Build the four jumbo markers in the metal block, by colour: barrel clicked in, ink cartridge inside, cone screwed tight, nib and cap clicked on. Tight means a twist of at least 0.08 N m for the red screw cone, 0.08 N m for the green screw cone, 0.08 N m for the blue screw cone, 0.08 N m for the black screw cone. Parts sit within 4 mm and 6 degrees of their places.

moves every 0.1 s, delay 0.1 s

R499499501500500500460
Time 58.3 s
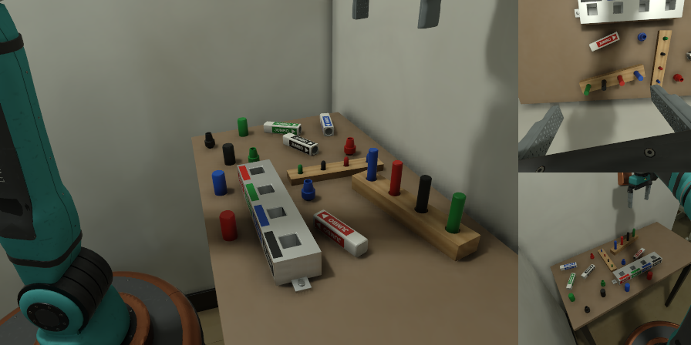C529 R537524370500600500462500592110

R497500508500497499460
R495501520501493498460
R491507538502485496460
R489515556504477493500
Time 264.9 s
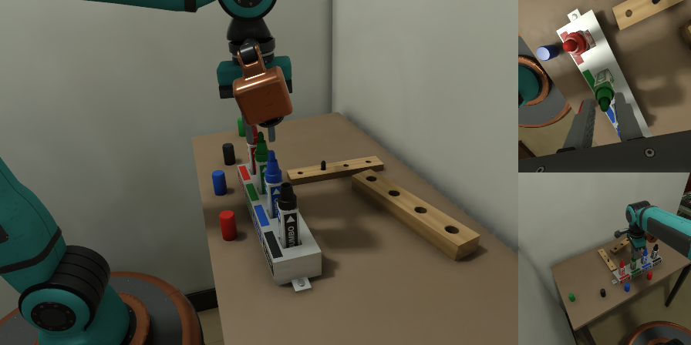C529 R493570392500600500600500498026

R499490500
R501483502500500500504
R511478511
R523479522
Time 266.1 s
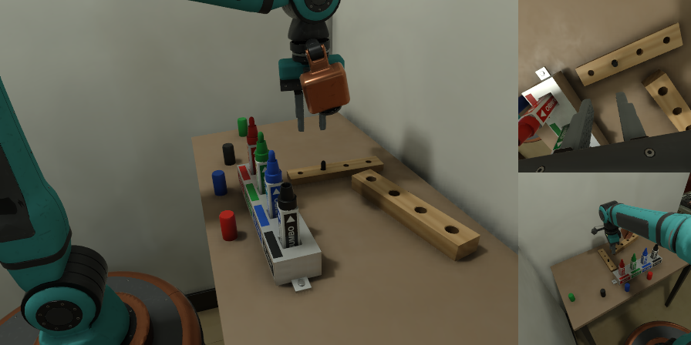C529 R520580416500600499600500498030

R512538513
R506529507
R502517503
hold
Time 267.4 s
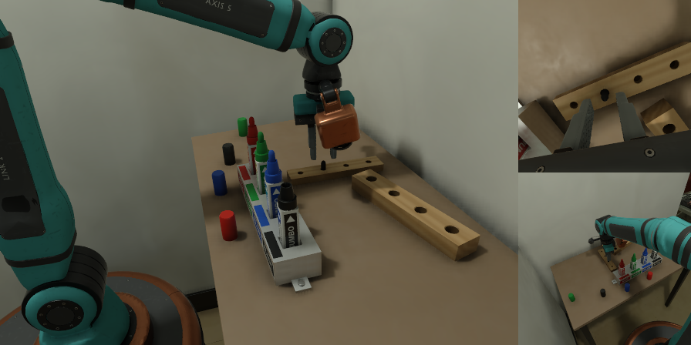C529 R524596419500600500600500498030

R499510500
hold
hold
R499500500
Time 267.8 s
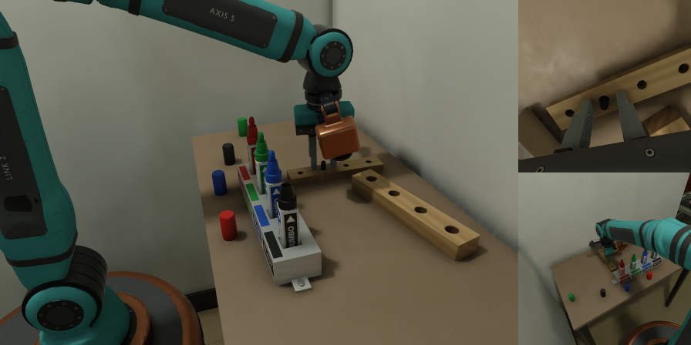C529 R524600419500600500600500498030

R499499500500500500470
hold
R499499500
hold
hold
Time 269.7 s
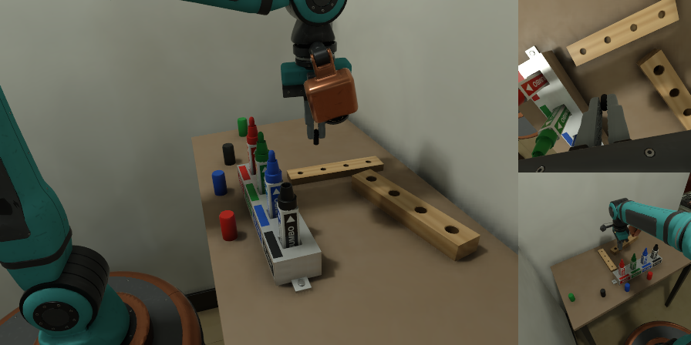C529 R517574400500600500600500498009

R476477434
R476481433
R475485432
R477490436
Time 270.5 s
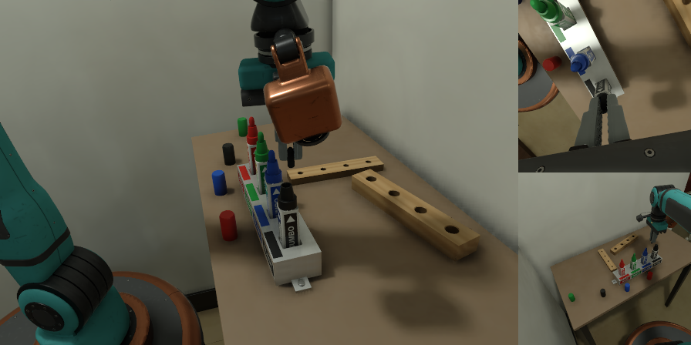C529 R503563360500600500600500498009

hold
hold
R498500499
hold
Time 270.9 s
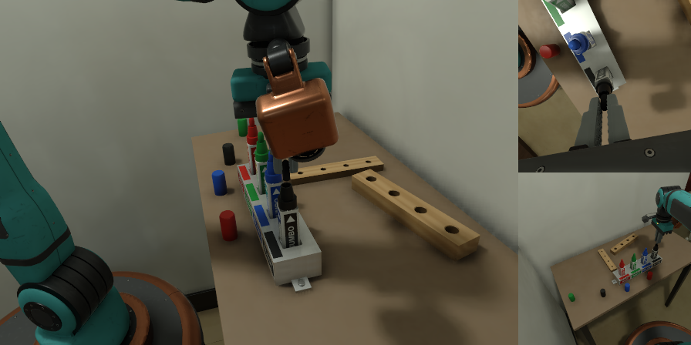C529 R502565356500600500600500498009

hold
R499502500
R499504500
R499507500
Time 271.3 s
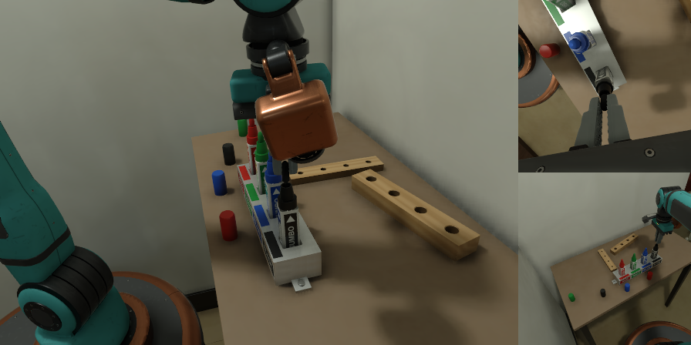C529 R502565355500600500600500498009

R499508500
R499510500
R499511500
R499511500
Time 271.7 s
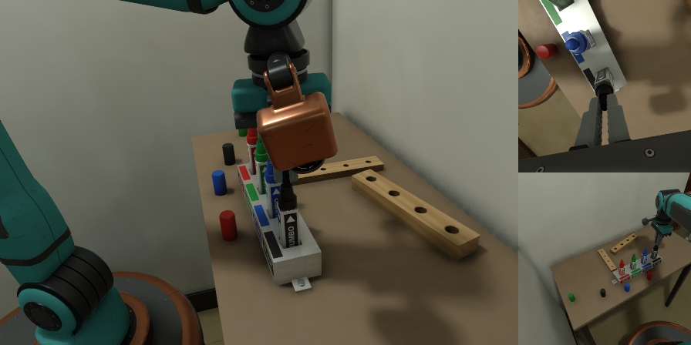C529 R502568355500600500600500498009

R499510500
hold
hold
R499507500
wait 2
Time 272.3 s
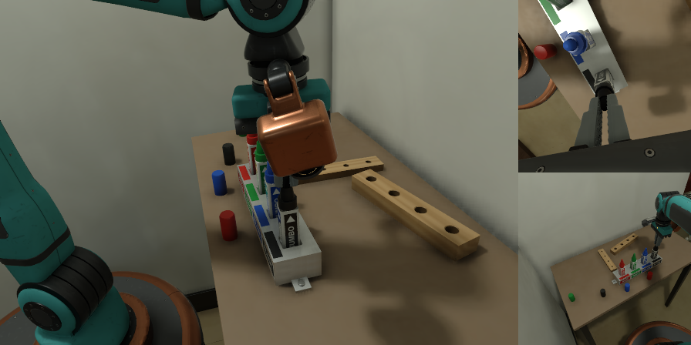C529 R502570355500600500600500498009

R499503500
R499500500500500500517
R499499500
hold
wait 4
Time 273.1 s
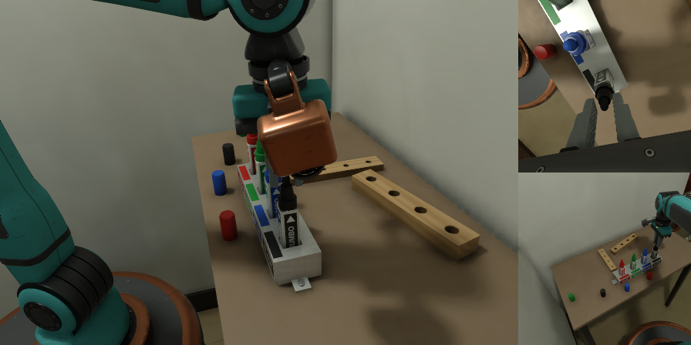C529 R502570355500600500600500498026

hold
R499498500
R499491500
R497483501500500500520
R489474507
R479471515
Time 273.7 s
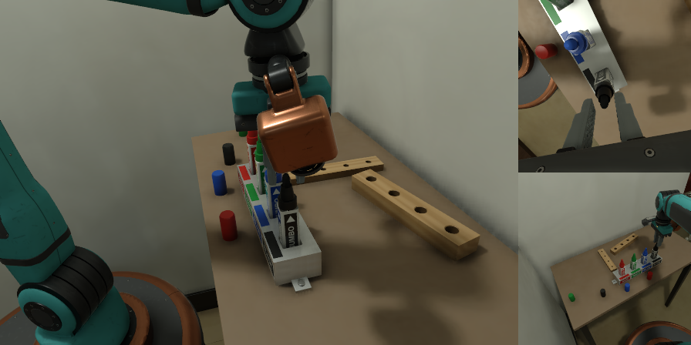C529 R501567355500600500600500498044

R467482525
R458499531
R455518533
R457531532
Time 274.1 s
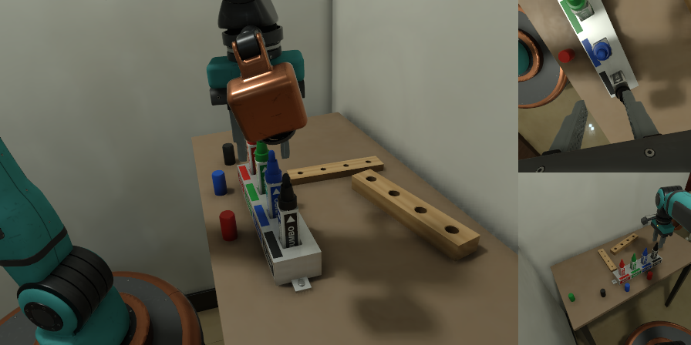C529 R491563363500600499600500498046

R462542527
R468549523501500500500
R477550516
R485547511
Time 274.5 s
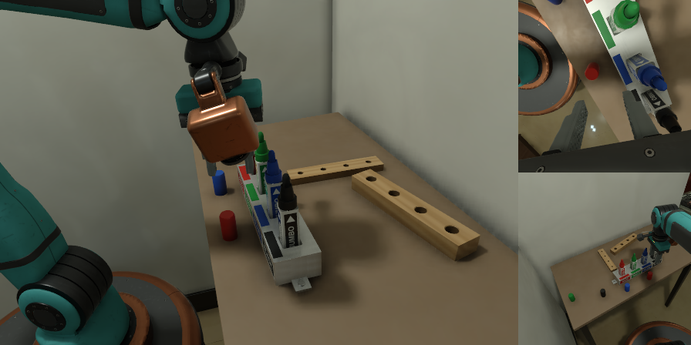C529 R481574371500600499600500498046

R491538505
R495528502
R497516501
hold
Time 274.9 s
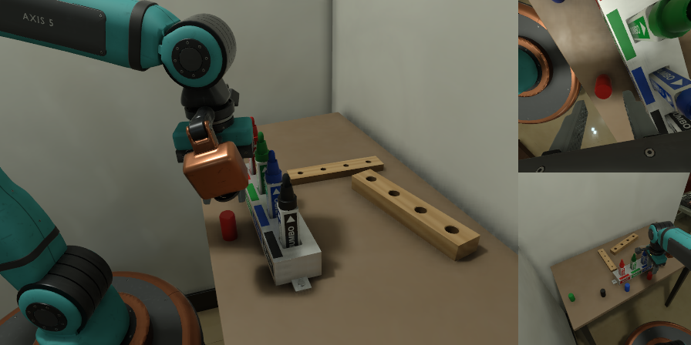C529 R477589374500600500600500498046

hold
hold
hold
R499508500
R499516500
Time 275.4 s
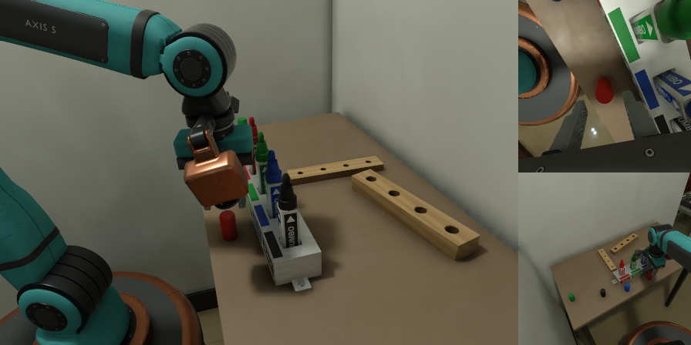C529 R477590374500600500600500498046

R499522500
R500522500
R499517500
R499511500
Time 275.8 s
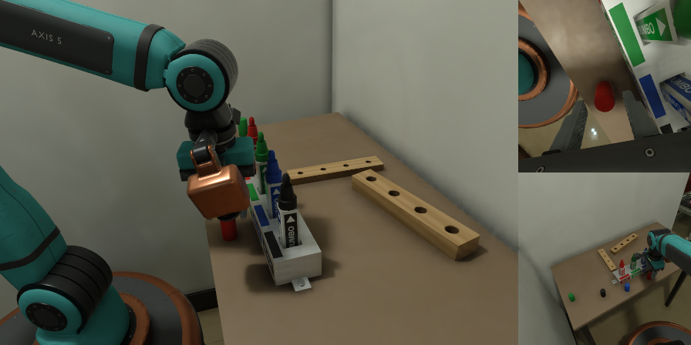C529 R477597374500600500600500498046

R499505500
hold
hold
R499499499500500500460
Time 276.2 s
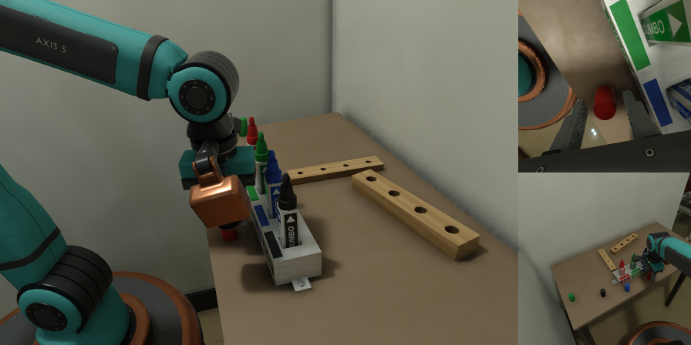C529 R477599374500600500600500498046

R499499499500500500460
R499499500500500500460
R499499500500500500490
R499498500500500500490
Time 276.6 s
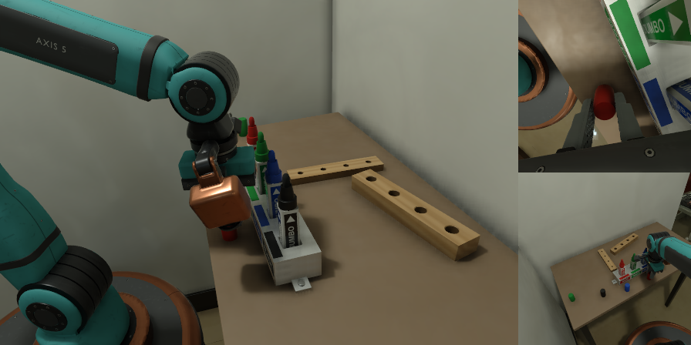C529 R477599374500600500600500498025

R499489500500500500490
R500477501
R501459505
R503444511
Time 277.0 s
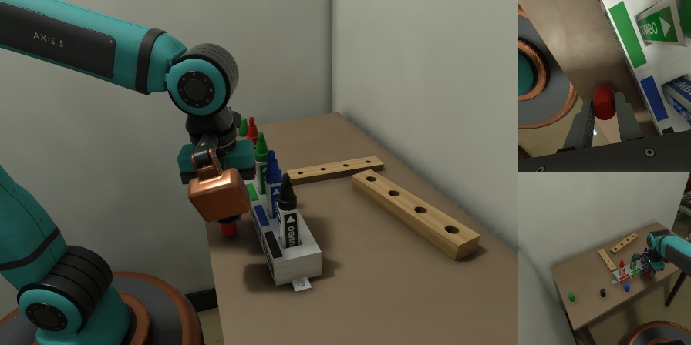C529 R477593375500600500600500498025

R506435520
R509434528
R512438538
R514443545
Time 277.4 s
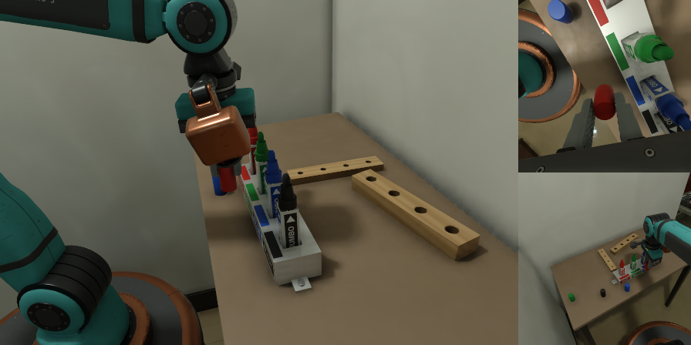C529 R479575381500600499600500498025

R517451553
R518459557
R518470556
R516481550
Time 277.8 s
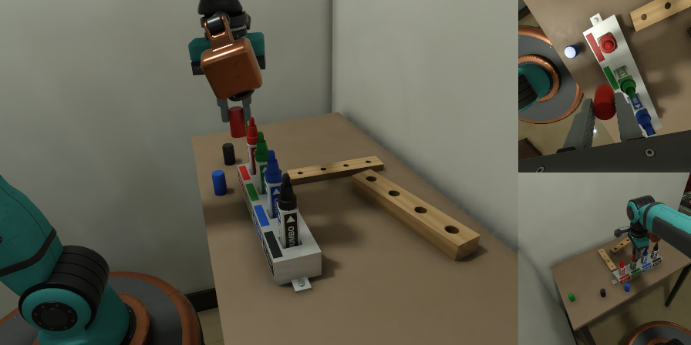C529 R486558400500600499600500498025

R511492538
R507501525
R503503514
hold
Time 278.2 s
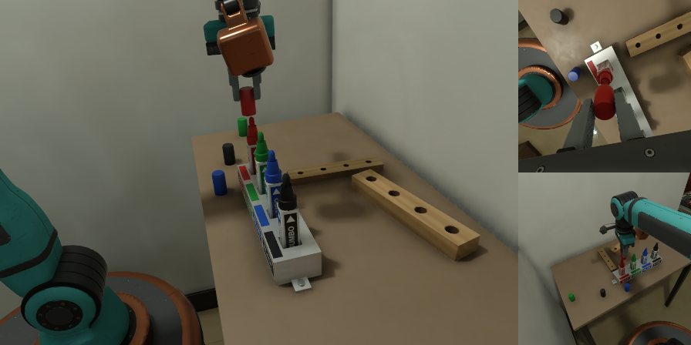C529 R489557410500600500600500498025

R500501502
R500500500
hold
hold
R500504499
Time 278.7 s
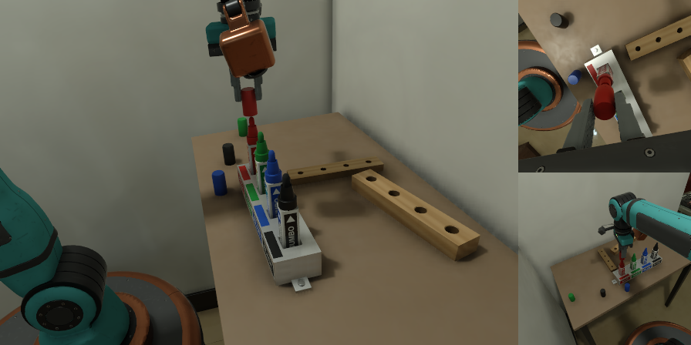C529 R489558410500600500600500498025

R500509499
R500513499
R499515500
R499515500
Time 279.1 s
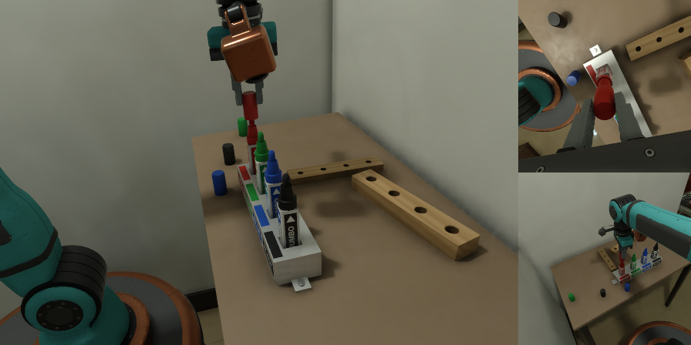C529 R489561410500600500600500498025

R499515500
R499516500
R499516499
R499515499
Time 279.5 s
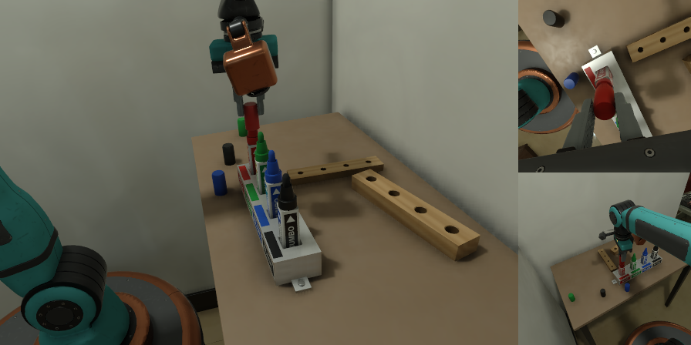C529 R489566410500600500600500498025

R499514499
R499512500
R499514500
hold
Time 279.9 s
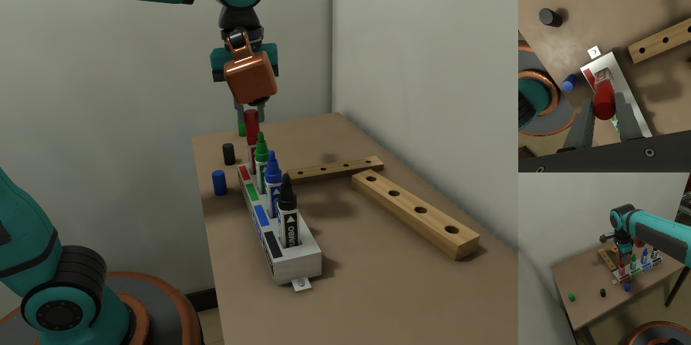C529 R489568410500600500600500498025

hold
hold
hold
R499506499
R499501499500500500516
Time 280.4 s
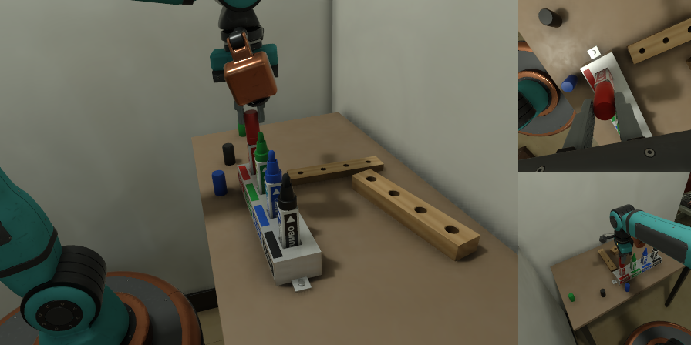C529 R489568410500600500600500498025

R499499499
hold
hold
R499496500
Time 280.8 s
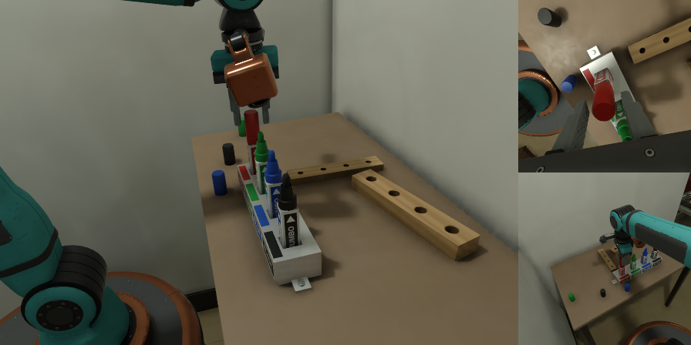C529 R489569410500600500600500497041

R499490500
R499483503500500500505
R496479517
R494481535
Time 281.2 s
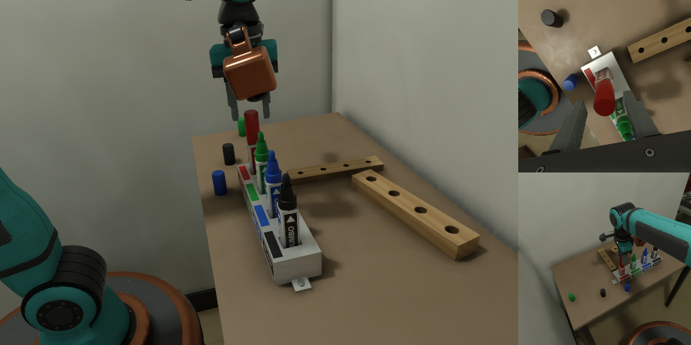C529 R489565411500600500600500497046

R491490553
R490500564
R489508570
R488512572
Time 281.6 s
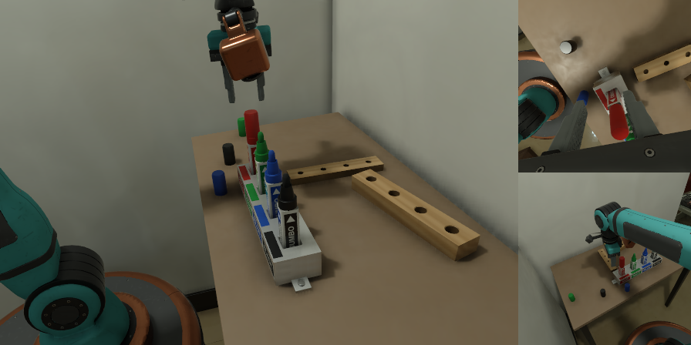C529 R486563430500600500600499497046

R487516573
R487518572
R488522571
R488525570
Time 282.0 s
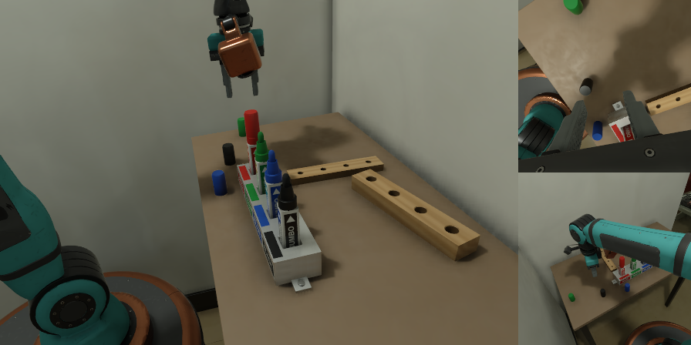C529 R483568450501600499600499497046

R488529569
R489533565
R490537555
R492538544
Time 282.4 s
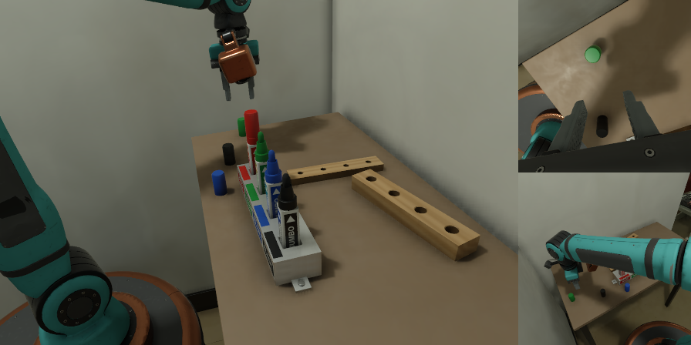C529 R480579474501600499600499497046

R494534528
R497527516
R498516507
R499508502
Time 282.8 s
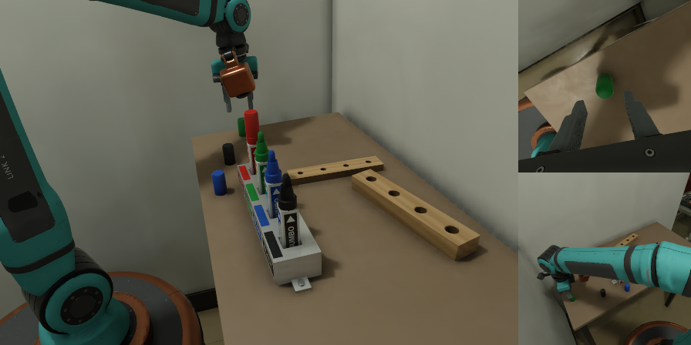C529 R478588481500600500600500498046

hold
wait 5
R500498499
hold
hold
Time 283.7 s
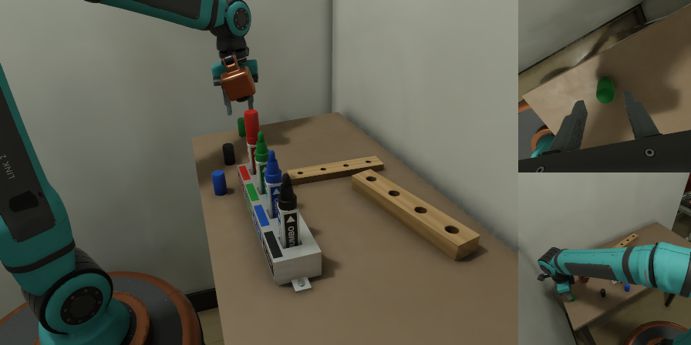C529 R478590482500600500600500498046

hold
R500508499
R500516500
R500522500
R500522500
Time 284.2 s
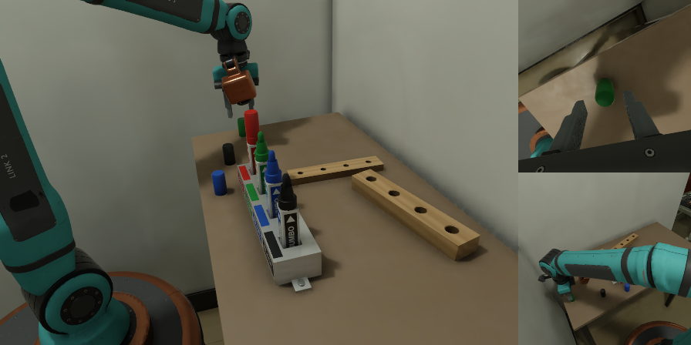C529 R479593482500600500600500498046

R500516499500500500500
R500511499
hold
hold
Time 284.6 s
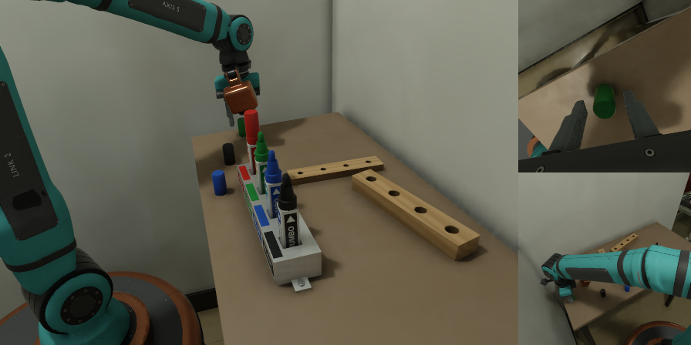C529 R479599482500600500600500498046

R499500499
R499499499500500500460
R499499499500500500460
R499499499500500500462
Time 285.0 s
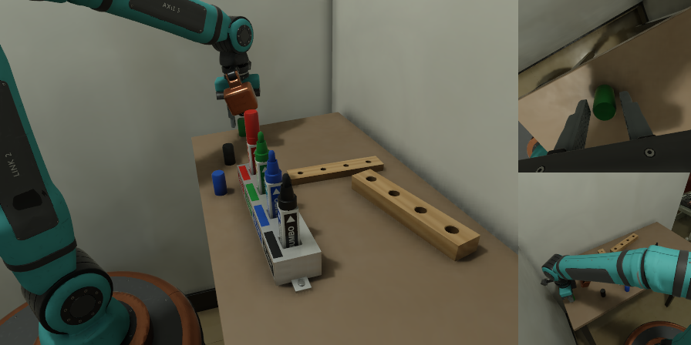C529 R479599482500600500600500498028

hold
R500497499
R500490499
R500479498
R501463491
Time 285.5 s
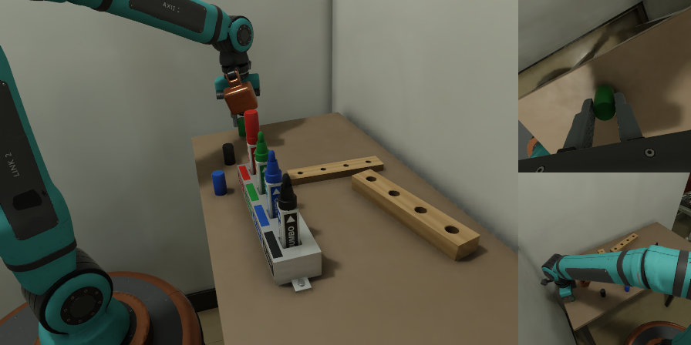C529 R479598482500600500600500498025

R502449482
R504443470
R505444461
R507448453
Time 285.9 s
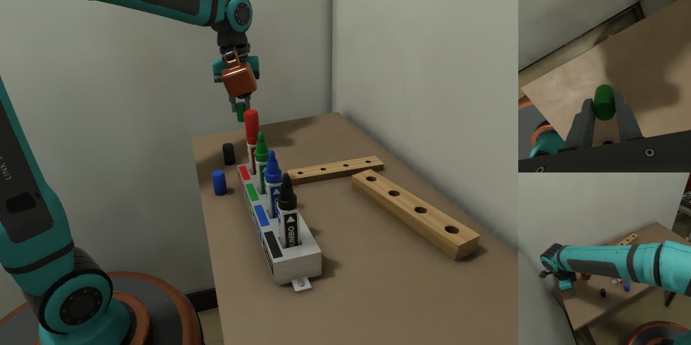C529 R480583476500600500600500498025

R508453448
R508457444
R509461442
R509465439
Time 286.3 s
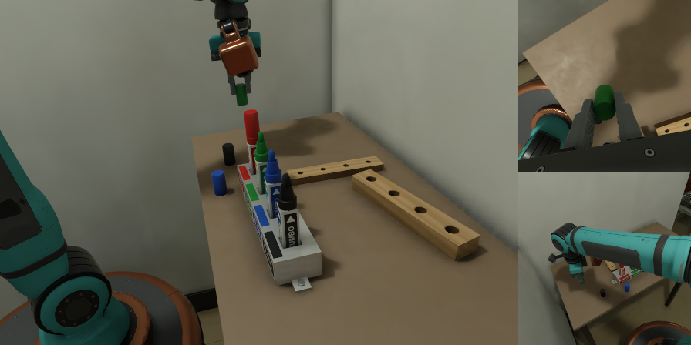C529 R482567460500600501600500498025

R509468437
R509471436
R510473435
R510476434
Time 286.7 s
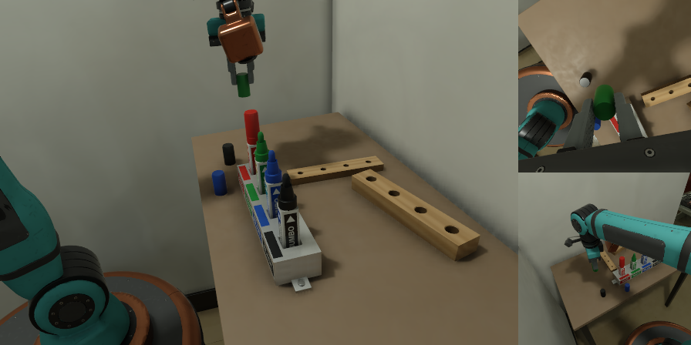C529 R486557440500600501600500498025

R510479433
R510483432
R511488431
R511494430
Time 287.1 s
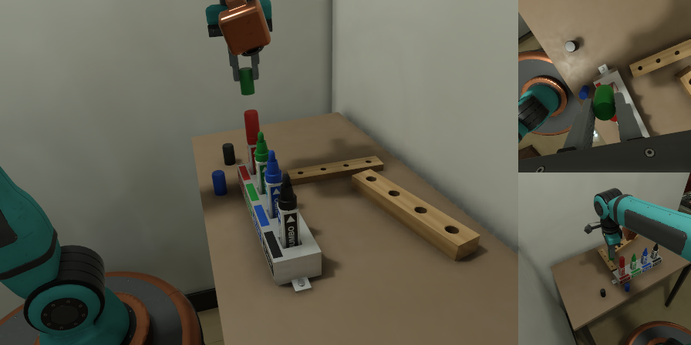C529 R489551418500600501600500498025

R510500432
R508509441
R507517454
R504520470
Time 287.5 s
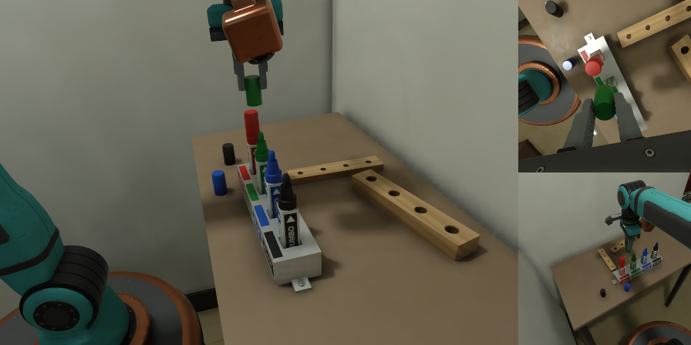C529 R492551400500600501600500497025

R502519483
R501513492
hold
hold
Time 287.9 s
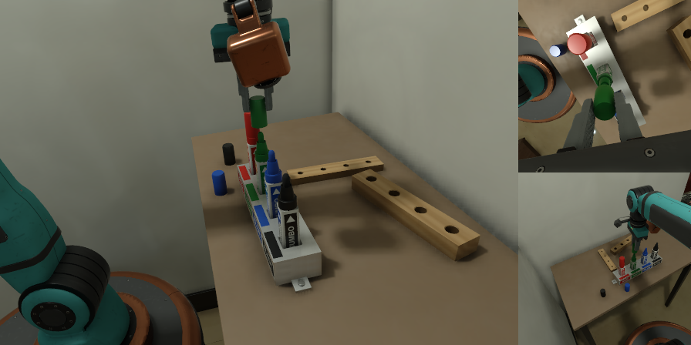C529 R493557392500600500600500498025

hold
R499499500
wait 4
R498499501
hold
hold
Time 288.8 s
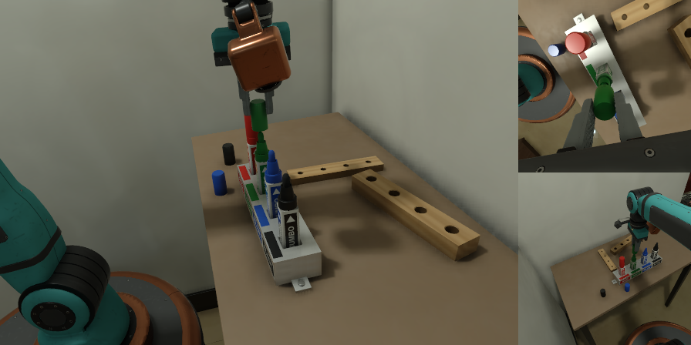C529 R493558392500600500600500497025

R499499500
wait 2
R500504499
R500509499
R499513499
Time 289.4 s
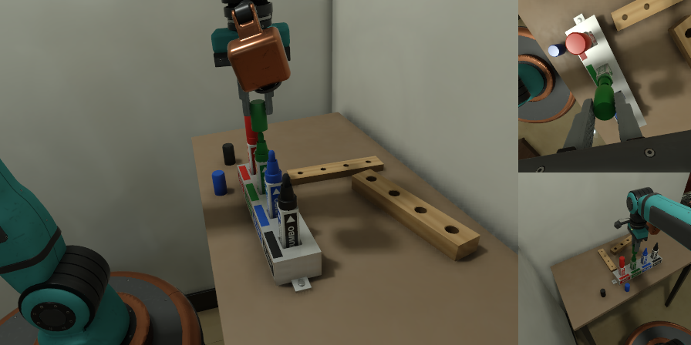C529 R493558392500600500600500498025

R499515500
R499515500
R499515500
R499515500
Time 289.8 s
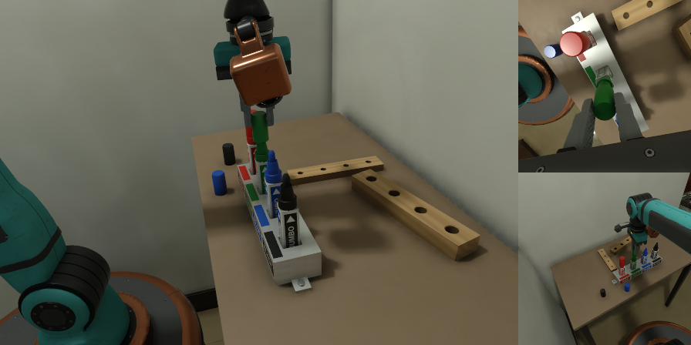C529 R493564392500600500600500498025

R499516500
R499516500
R499514500
R499511500
